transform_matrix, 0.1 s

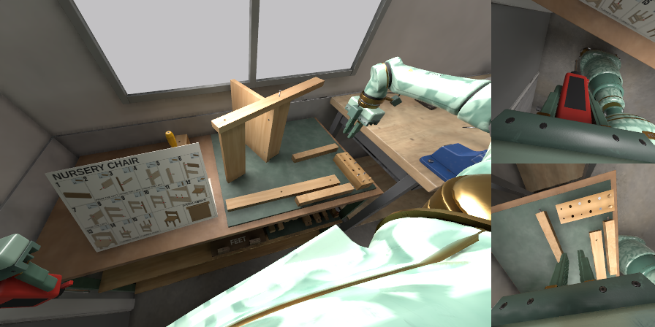R 384 -612 221, 1 2 -100, -98 22 0, 18. L 318 323 237, -29 0 -96, -1 -100 0, 42. Base. Head -27 50. Camera 124 -34 630, 57 -29 -77, -45 -89 0
right matrix: -0.220 -0.976 0.008 0.384 -0.975 0.220 0.018 -0.612 -0.019 -0.004 -1.000 0.221; gripper: 0.018
left matrix: 0.957 -0.006 -0.289 0.318 -0.006 -1.000 -0.001 0.323 -0.289 0.003 -0.957 0.237; gripper: 0.042
base: 0.000 0.000 0.000
head: -0.468 0.879

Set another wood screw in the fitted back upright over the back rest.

right matrix: -0.220 -0.975 0.010 0.361 -0.975 0.220 0.016 -0.642 -0.018 -0.007 -1.000 0.180
left matrix: 0.957 -0.006 -0.289 0.318 -0.006 -1.000 -0.001 0.323 -0.289 0.002 -0.957 0.238; gripper: 0.032
